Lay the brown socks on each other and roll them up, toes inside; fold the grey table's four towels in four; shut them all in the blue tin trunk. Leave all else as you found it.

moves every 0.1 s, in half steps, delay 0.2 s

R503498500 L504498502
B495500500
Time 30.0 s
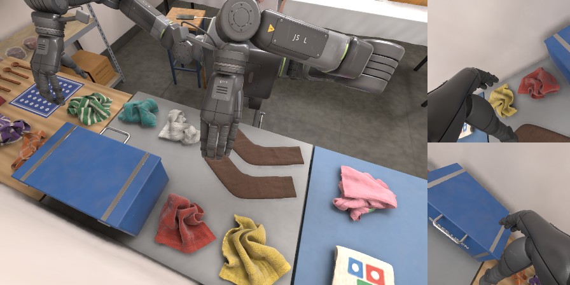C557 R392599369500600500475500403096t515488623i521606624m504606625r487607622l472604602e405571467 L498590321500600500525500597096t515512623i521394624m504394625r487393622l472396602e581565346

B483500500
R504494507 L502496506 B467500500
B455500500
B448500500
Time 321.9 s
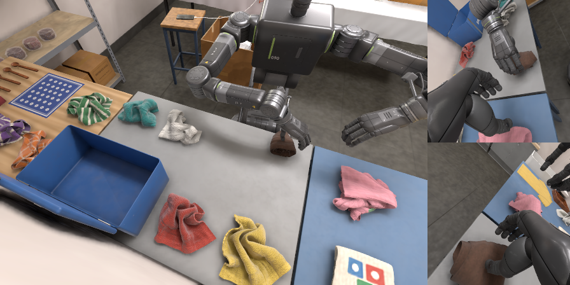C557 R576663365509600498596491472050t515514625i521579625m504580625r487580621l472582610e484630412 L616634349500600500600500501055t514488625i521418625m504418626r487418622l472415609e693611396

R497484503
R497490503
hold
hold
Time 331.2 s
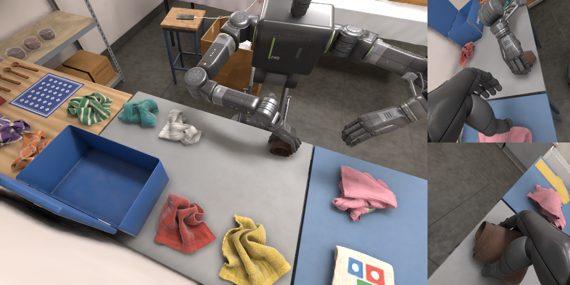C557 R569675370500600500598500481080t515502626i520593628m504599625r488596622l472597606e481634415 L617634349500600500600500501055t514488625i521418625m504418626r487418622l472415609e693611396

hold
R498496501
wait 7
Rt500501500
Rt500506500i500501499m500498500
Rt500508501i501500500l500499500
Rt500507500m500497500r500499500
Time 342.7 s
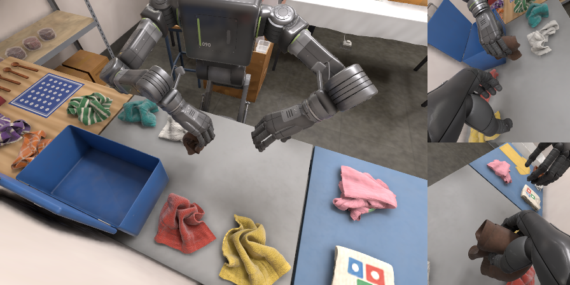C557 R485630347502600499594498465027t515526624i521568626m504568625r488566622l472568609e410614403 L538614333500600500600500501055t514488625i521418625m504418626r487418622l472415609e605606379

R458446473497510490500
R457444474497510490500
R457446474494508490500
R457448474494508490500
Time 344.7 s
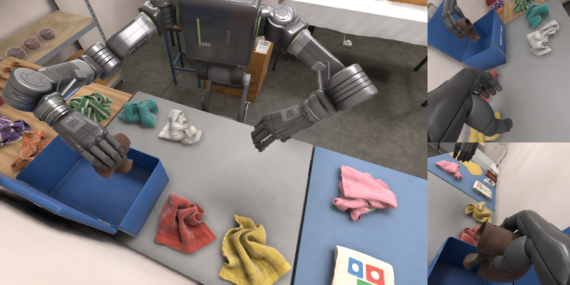C557 R431610318526595484581469450029t515525624i521569626m504569626r488569622l473571609e402602405 L538614333500600500600500501055t514488625i521418625m504418626r487418622l472415609e605606379

R463520487497502497500
R478530495
R489540499
R494544502
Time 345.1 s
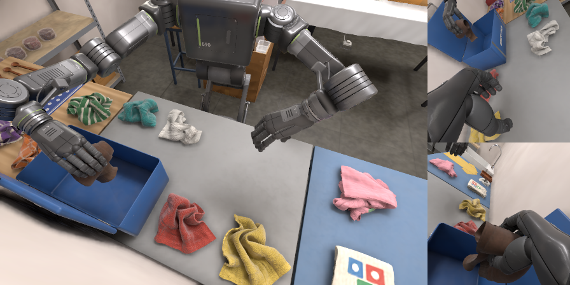C557 R420614313530594482579465450029t515525624i521569626m504569626r488569622l473571609e405597402 L538614333500600500600500501055t514488625i521418625m504418626r487418622l472415609e605606379

R498546504499500498500
R498546504
R498546504
R498544504499500498500
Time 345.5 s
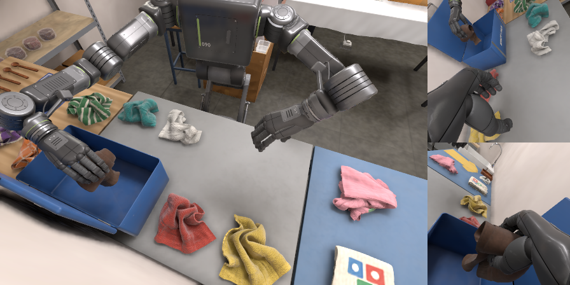C557 R419622313530594482579465450029t515525624i521569626m504569626r488569622l473571609e404601403 L538614333500600500600500501055t514488625i521418625m504418626r487418622l472415609e605606379

R498546504t501501500
R498544504
R498546504499500498500
R498544504t500501500
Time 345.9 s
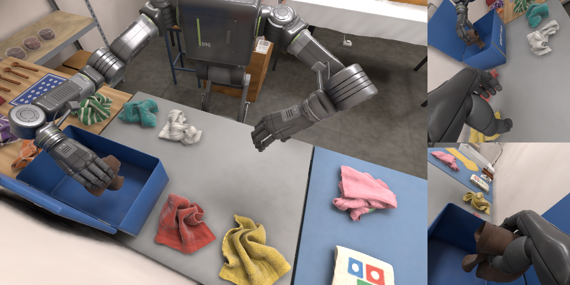C557 R419633313531593481579464451028t515525624i521569626m504569626r488569622l473571609e405607404 L538614333500600500600500501055t514488625i521418625m504418626r487418622l472415609e605606379

R498544504
R500538503
R500528503
R500518503
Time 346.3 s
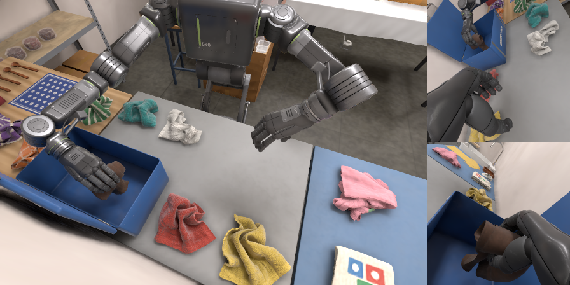C557 R418642313532593480579463451028t516526625i521569626m504569626r488569622l473571609e406611404 L538614333500600500600500501055t514488625i521418625m504418626r487418622l472415609e605606379

R500506503t499500500
hold
R501498504499500498500
hold
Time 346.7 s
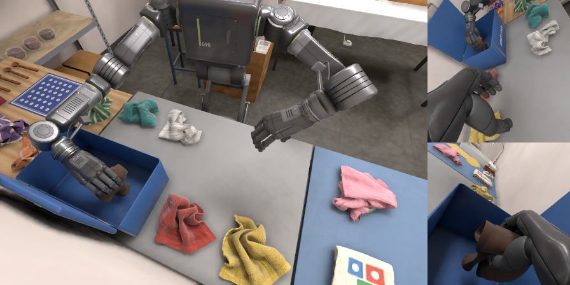C557 R418646313532593480579463451028t515526625i521569626m504569626r488569622l473571609e406612404 L538614333500600500600500501055t514488625i521418625m504418626r487418622l472415609e605606379

hold
R500496503
Rt500500499
R500496503
hold
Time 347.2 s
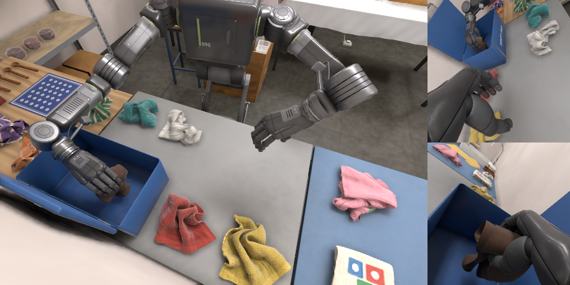C557 R418646313532593480578462451028t515525624i521569626m504569626r488569622l473571609e406612404 L538614333500600500600500501055t514488625i521418625m504418626r487418622l472415609e605606379

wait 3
R501498504t500501501
R502498509e488504513 B503500500
R503498516e479516521 B506500500
R503498521e475526527 B510500500
R505500525 B512500500
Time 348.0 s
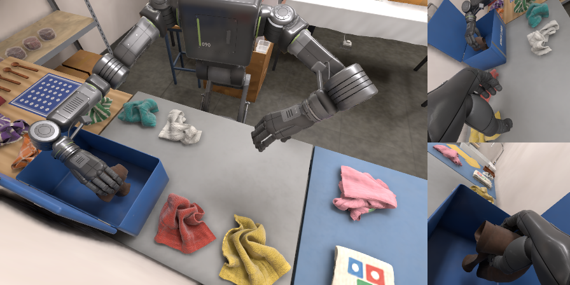C557 R419645314532593480579462451028t515525625i521569626m504569626r488569622l473571609e405612405 L538613332500600499600500501055t514488625i521418625m504418626r487418622l472415609e605606378

R505498527 B513500500
R508498530 B514500500
R507496533 B514500500
R506496529 B513500500
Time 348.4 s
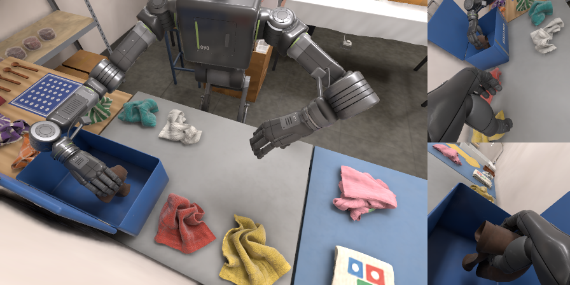C557 R418646313532593480579462451028t515526625i521569626m504569626r488569622l473571609e399618406 L537614327500600500600500501055t514488625i521418625m504418626r487418622l472415609e603607374

R507498526 B511500500
R505496522t500500499 B509500500
R503498516 B507500500
R502496511
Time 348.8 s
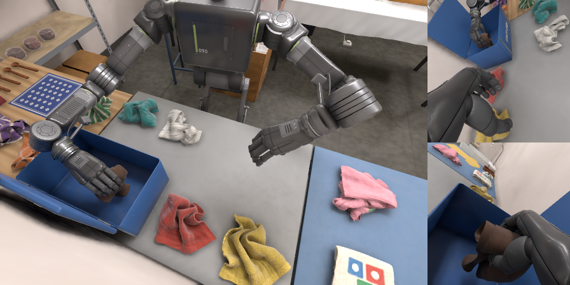C557 R418646313532593480579462451028t515526625i521569626m504569626r488569622l473571609e393624407 L535614321500600500600500501055t514488625i521418625m504418626r487418622l472415609e602606367

hold
hold
hold
R500498500
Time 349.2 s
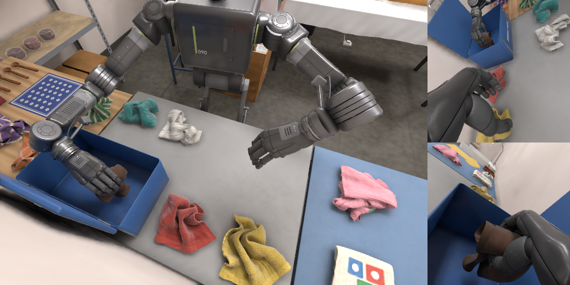C557 R418646313532593480578462451029t515525624i521569626m504569626r488569622l473571609e392624407 L535614320500600500600500501055t514488625i521418625m504418626r487418622l472415609e602606366

hold
Rt501501501
hold
hold
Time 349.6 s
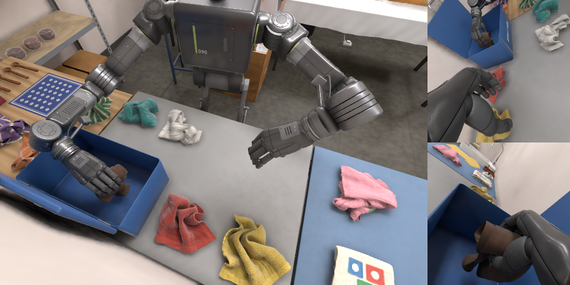C557 R418646313532593480578462451029t515525624i521569626m504569626r488569622l473571609e392624407 L535614320500600500600500501055t514488625i521418625m504418626r487418622l472415609e602606366

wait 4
Rt500500499
Rt499500499
R501500502
R503504500
R504510499500498500500
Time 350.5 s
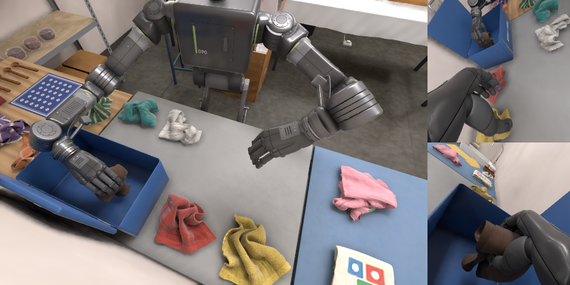C557 R418646313532593480578462451028t515525624i521569626m504569626r488569622l473571609e392624407 L535614321500600500600500501055t514488625i521418625m504418626r487418622l472415609e602606366

R506516498500496500500
R507520496500496500500
R509522495500496500500
R509522495
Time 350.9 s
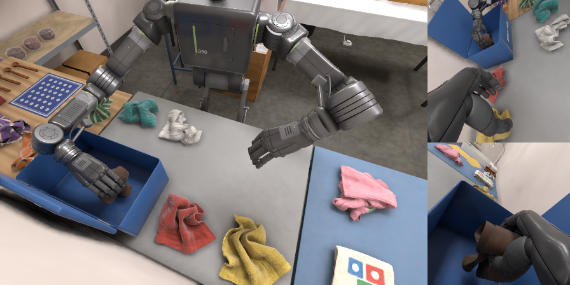C557 R419649313533593481579462452029t515525624i521569626m504569626r488569622l473571609e393625406 L535614321500600500600500501055t514488625i521418625m504418626r487418622l472415609e602606366

R509522495500496503500
R504520499
R502518499501498504500t500501501
R498518501504500505500
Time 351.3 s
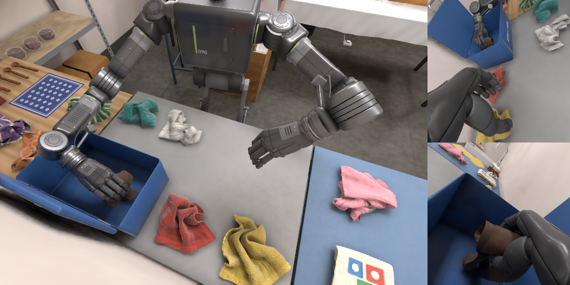C557 R421654311532593482581463454029t515525624i521569626m504569626r488569622l473571609e396625404 L535614320500600500600500501055t514488625i521418625m504418626r487418622l472415609e602606366

R497516503505500506500
R494514505504500507500
R494512505504500507500
R492514507504500507500t500500499
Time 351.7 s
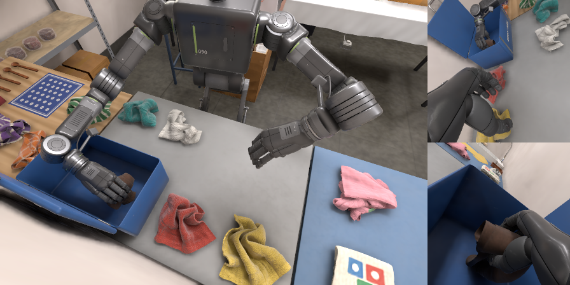C557 R420658311529594484582467454028t515525625i521569626m504569626r488569622l473571609e397625403 L535614320500600500600500501055t514488625i521418625m504418626r487418622l472415609e602606366

R493514504504500507500
R493514504504500507500
R495514504505500509500
R498514504506500510500t501501500
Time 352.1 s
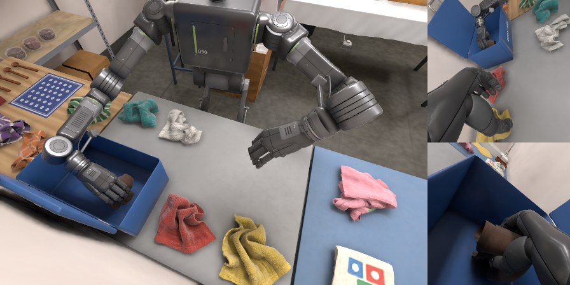C557 R419661312524596487584473453028t515525624i521569626m504569626r488569622l473571609e397625402 L535614321500600500600500501055t514488625i521418625m504418626r487418622l472415609e602606366

R501514502506500513500
R503514500507500515500
R504514499509500516500
R506514500509500516500
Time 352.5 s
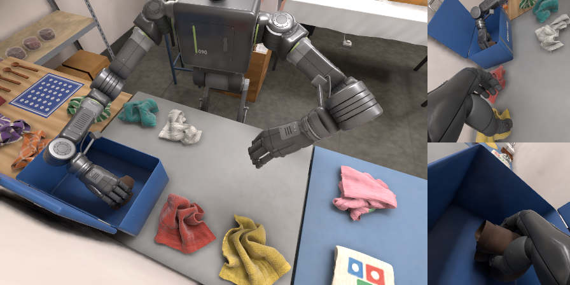C557 R418665312516598491586481452028t516526624i521569626m504569626r488569622l473571609e398624401 L535614320500600500600500501055t514488625i521418625m504418626r487418622l472415609e602606367

R506516500509500516500
R506514500509500516500t499500500
R506512498509500516500
R510510497509500516500
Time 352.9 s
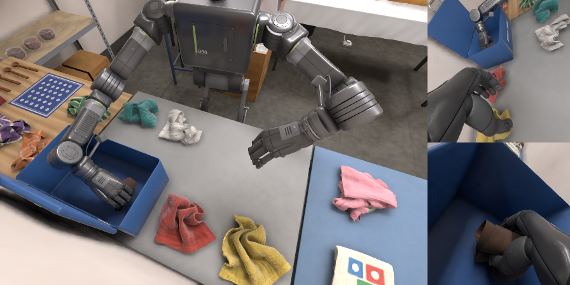C557 R419668312505600497587494451028t516526624i521569626m504569626r488569622l473571609e400623399 L535614320500600500600500501055t514488625i521418625m504418626r487418622l472415609e602606366

R513508497509500516500
R515508495509500516500
R516508497507500515500
R515506495508500512500
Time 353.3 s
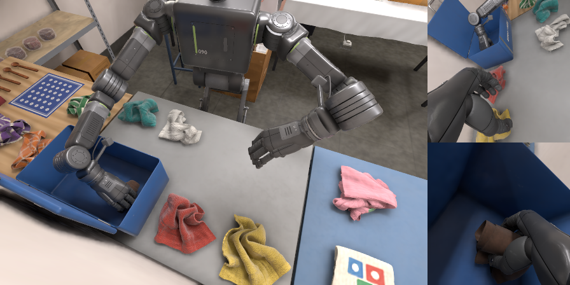C557 R421671311492600504587509451028t515525624i521569626m504569626r488569622l473571609e405620394 L535614320500600500600500501055t514488625i521418625m504418626r487418622l472415609e602606366

R513504497508500512500
R509502498506500510500
R507500499504500507500
hold
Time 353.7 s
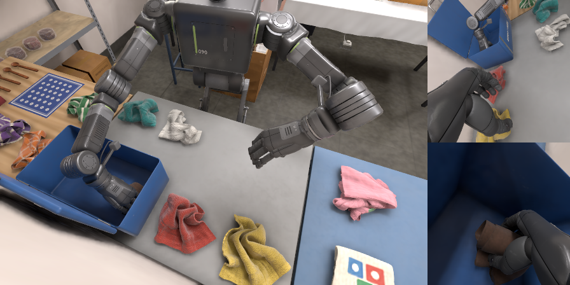C557 R423673310484598510586519452028t515525624i521569626m504569626r488569622l473571609e409618391 L535614320500600500600500501055t514488625i521418625m504418626r487418622l472415609e602606367

hold
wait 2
R500500503
Rt500497500i500502500m500502500r500502499l500502500
R500498503t500491500i500507500m500507500r500508499l500508500
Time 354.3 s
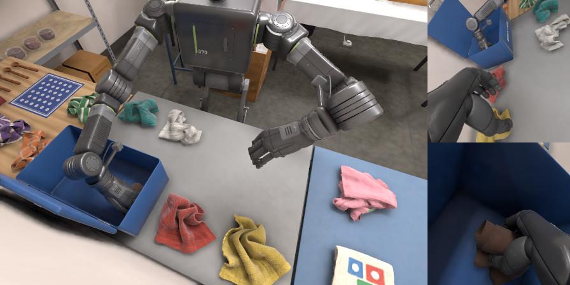C557 R424673310482598510585521452028t515525624i521569626m504569626r488569622l473571609e410618390 L535614320500600500600500501055t514488625i521418625m504418626r487418622l472415609e602606367

R498496504499500498500t500484500i500513500m500513500r500512500l500512500
R498496504497500497500t500484500i500516500m500516500r500514501l500516500
Rt500484500i500517500m500517500r500516500l500512499
R498496501497500497500t500488500i500513500m500514500r500515500l500509498
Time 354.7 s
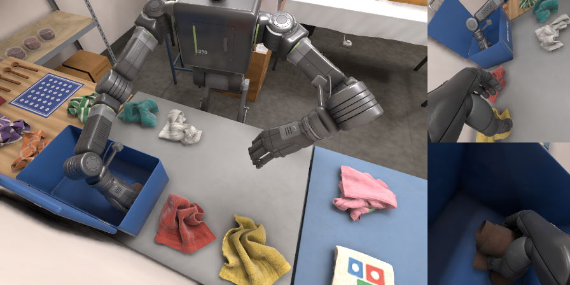C557 R424673310483598510585520452051t515513624i521579626m504579626r488579622l473581609e409618391 L535614320500600500600500501055t514488625i521418625m504418626r487418622l472415609e602606367

Rl500507497
R497498503497500497500
R498498504
R498498504497500497500
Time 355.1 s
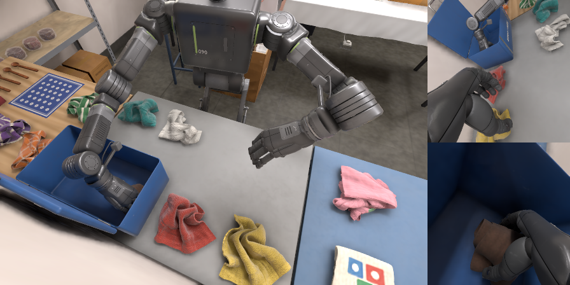C557 R424673310484598509586518452080t515500625i521594626m504595626r488595622l473592608e409618391 L535614320500600500600500501055t514488625i521418625m504418626r487418622l472415609e602606367

R498496504499500496500
R497498503499500496500
hold
R500496503497500497500
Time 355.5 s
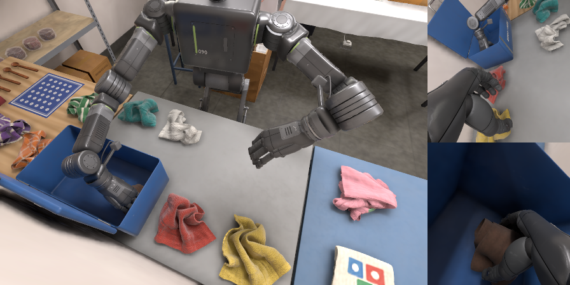C557 R423673310487599508586515452082t515499624i521595626m504596626r488596622l473594607e408619392 L535614320500600500600500501055t514488625i521418625m504418626r487418622l472415609e602606367

R498496504
R498498504497500497500
R500498503
R498496504497500497500
